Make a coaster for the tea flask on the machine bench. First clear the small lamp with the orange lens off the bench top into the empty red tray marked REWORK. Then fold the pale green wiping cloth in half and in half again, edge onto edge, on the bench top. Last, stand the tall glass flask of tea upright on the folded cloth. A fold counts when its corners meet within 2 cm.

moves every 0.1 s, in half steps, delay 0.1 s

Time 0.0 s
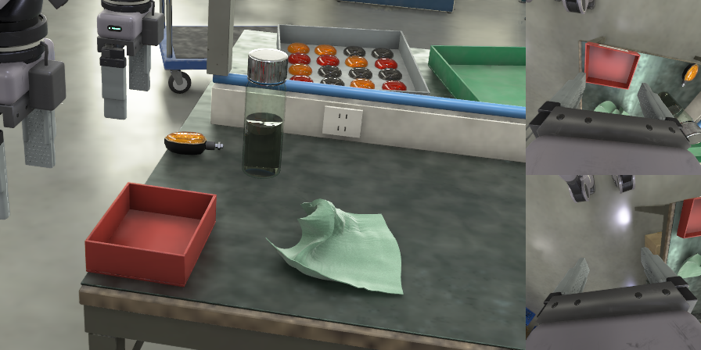C527 R449599431500600500518500598094e434557362 L460616526500600500517500599094e400561566

hold
L502500501
L503498505
L508496515500498497500
L515496526498494496500
L522496536497494495500
L527494546497492495500
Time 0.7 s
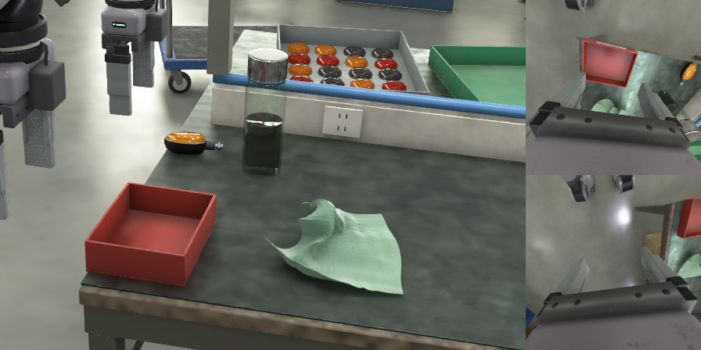C527 R449599431500600500518500598094e434557362 L462616529502600499515500599094e399562566

L529494556496492492500
L529496566496490492500e490528509
L528498573496490492500e492532509
L527502580496490492500e494532508
L526506584498490493500e496534507
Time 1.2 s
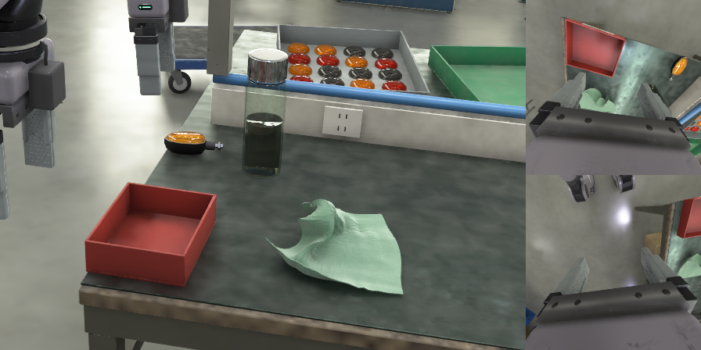C527 R449599431500600500518500598094e434557362 L469614544508600496507504600094e397568568

L522512586497490495500e502538507
L518518588497492497500e506536505
L515524588498494499500e509530502
L512528583500494500500e513532503
L510530579499494502500e518532500
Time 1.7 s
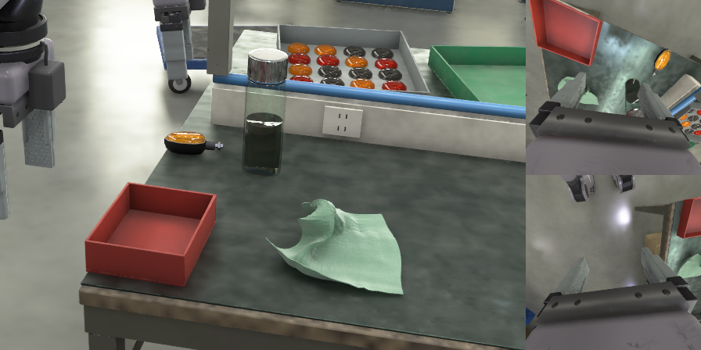C527 R449599431500600500518500598094e434557362 L475618566513599493500507600094e397577570

L507528573500496503500e521524499
L502530569502498504500
L500526562503500505500
L500522557503502505500
Re499500502 L499516551505502507500e529508493
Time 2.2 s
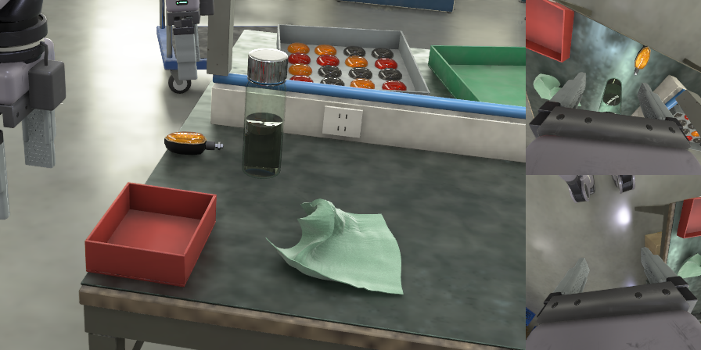C527 R449599431500600500518500598094e434557362 L477626586510599493497507600094e403584569

L497510547505500507500e528502492
Re500502500 L496504546505502507500e528494492
L494504542505502507500e525494492
L492498535505502507500e522496492
L491496529505502507500e519496493
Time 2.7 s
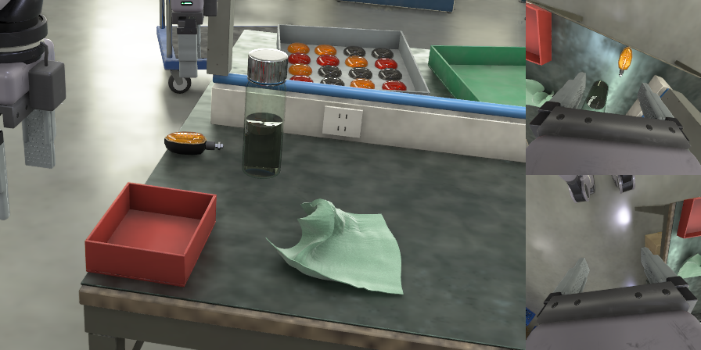C527 R449599431500600500518500598094e434557362 L476628598504600496499504600094e411584567

Re498498499 L492494525505500504500e512492495
L495494519503500503500e508494496
L494494513e507494495
L496498507502500501500
L500500503502500501500
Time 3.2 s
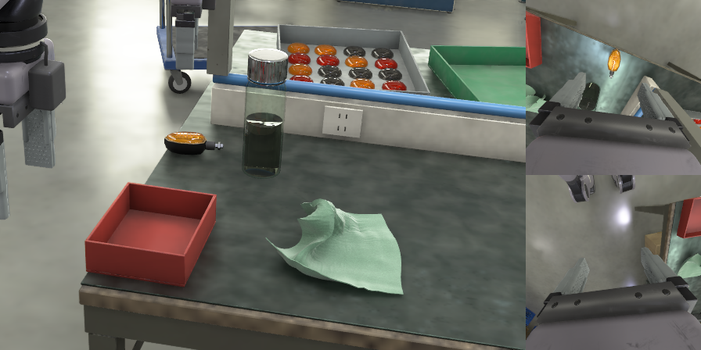C527 R449599431500600500518500598094e434557362 L474627604500600499499501600094e414583565

L500500500
hold
hold
R500502500 L500502500
R500514500e500514500 L500514500e500512500
R500530500e500532500 L500530500e500530500
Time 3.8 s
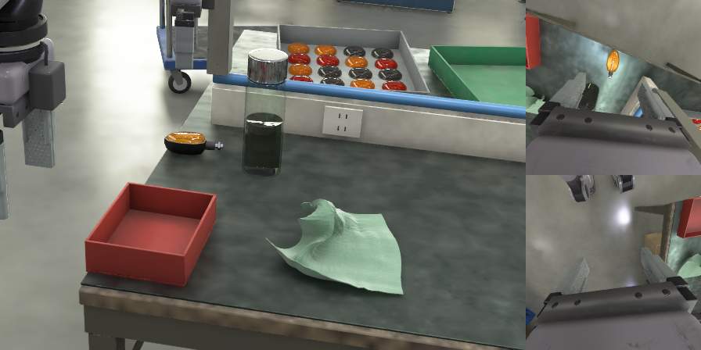C527 R449599431500600500518500598094e434557362 L474627604500600500499500600094e414583565

R500544500e500546500 L500544500e500544500
R500552500e501550498 L500552500e499550502
R500556500e501550498 L500554500e497548500
R500550500e501548498 L500550500e499546502
R500544500e500544500 L500544500e500544500
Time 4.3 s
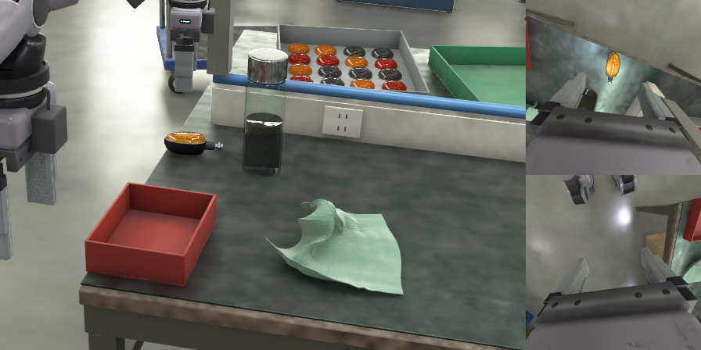C527 R449612431500600500518500598094e434571362 L474640604500600500499500600094e414596565

R500536500e499540502 L499538502e500542500
R500526500e499532502 L500526500e503536500
Re499516502
hold
L500500500
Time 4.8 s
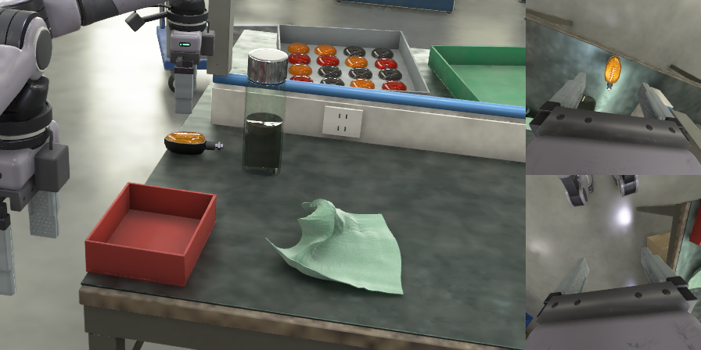C527 R449619431500600500518500598094e434577362 L474646604500600500499500600094e414603565

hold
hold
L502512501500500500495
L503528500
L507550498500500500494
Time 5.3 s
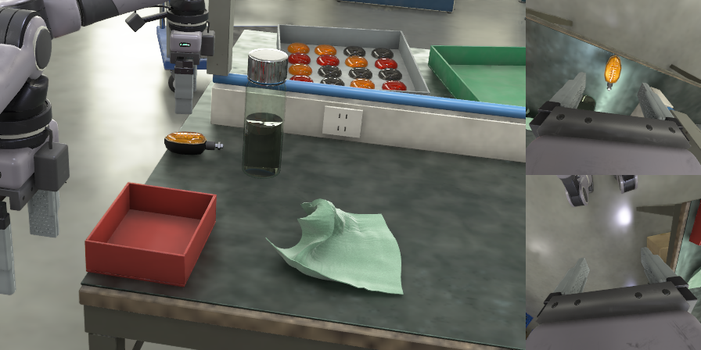C527 R449619431500600500518500598094e434577362 L474647604500600500499500600094e415603565

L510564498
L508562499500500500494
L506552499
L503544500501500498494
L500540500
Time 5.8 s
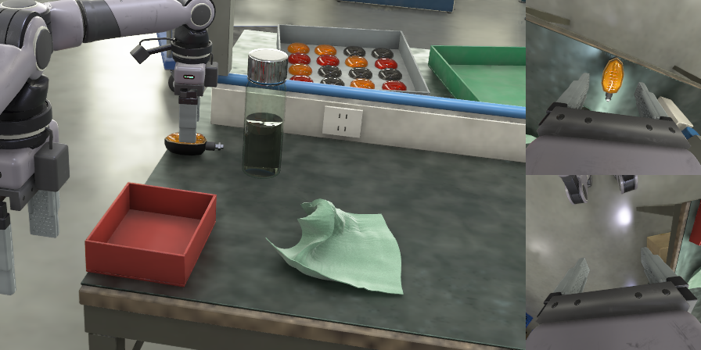C527 R449619431500600500518500598094e434577362 L476662604500600500500500600082e416606565

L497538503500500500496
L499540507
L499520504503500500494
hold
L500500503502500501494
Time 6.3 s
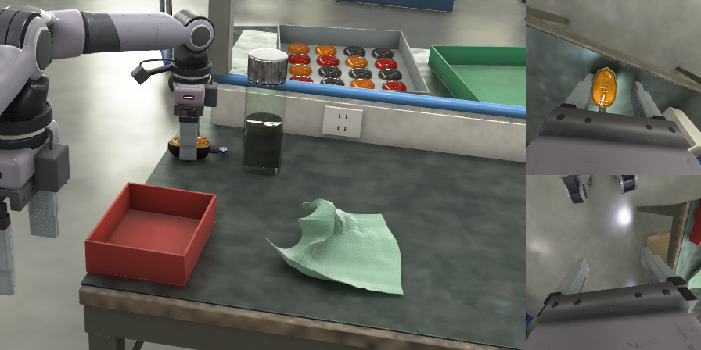C527 R449619430500600500518500598094e434577362 L476670603500600499500501600067e416608565

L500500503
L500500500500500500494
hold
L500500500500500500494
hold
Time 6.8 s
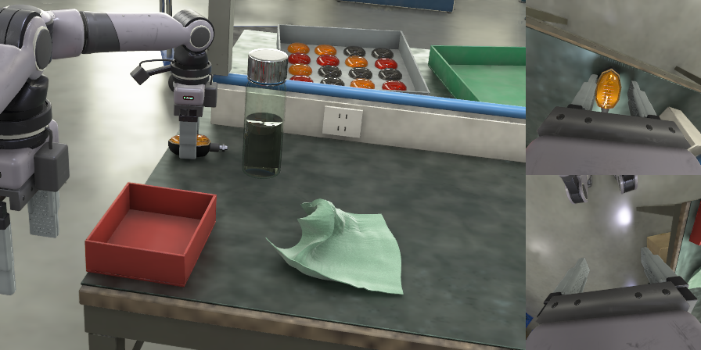C527 R449619431500600500518500598094e434577362 L476670603500600500500500600055e416608565

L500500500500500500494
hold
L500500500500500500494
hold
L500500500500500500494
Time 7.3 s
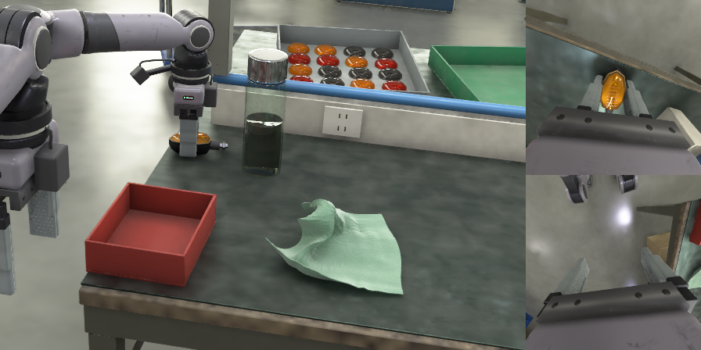C527 R449619431500600500518500598094e434577362 L476670603500600500500500600039e416608565

hold
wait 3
L500488500500496500500
L501472498500492500500
L501450496498484499500
L499432492500478500500
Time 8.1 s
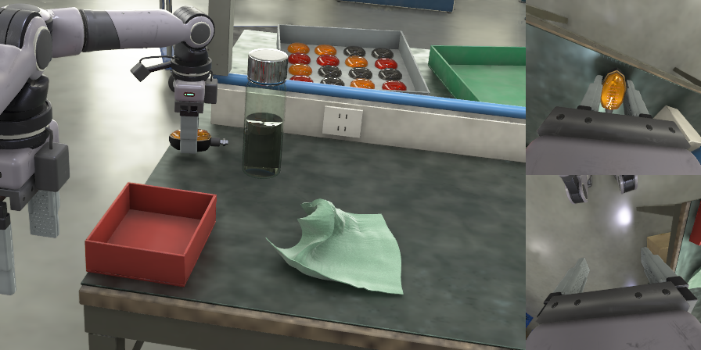C527 R449619431500600500518500598094e434577362 L476667603500600500497500600039e415608565

L498426480500472500500
L497432463500468500500
L495450446500464500500
L495468431499464502500
L497484419499464502500
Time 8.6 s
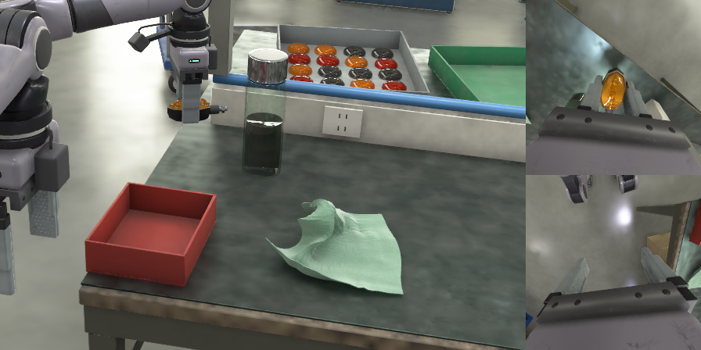C527 R449619431500600500518500598094e434577362 L476650596500600501471499596039e410604567

L495494412497464500500
L493500411498464499500
L493500411497462500500
L493500411499462502500
L493500411499464502500
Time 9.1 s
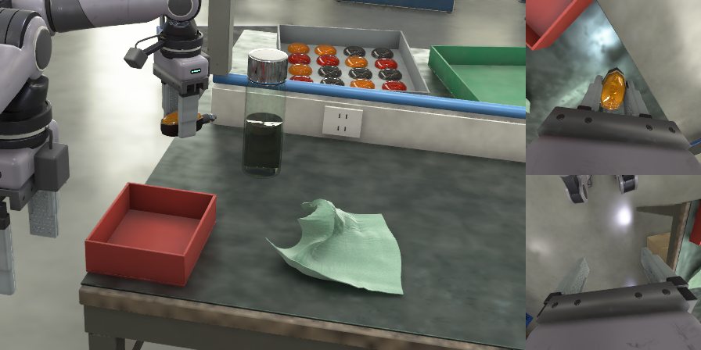C527 R449619431500600500518500598094e434577362 L474648574500600500441500581039e402604569

L494498414500464500500
L495498412498464499500
L495498412497462500500
L495500412499462502500
L495498412499464502500
